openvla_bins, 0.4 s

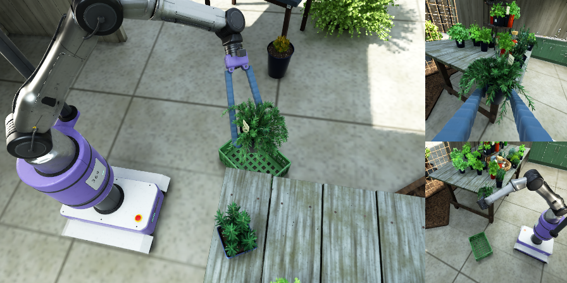R 143 -12 1042, 21 97 14, -97 22 -4, 80. Camera 1888, -8 -48 -87

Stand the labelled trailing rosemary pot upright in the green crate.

147 93 191 129 110 101 95
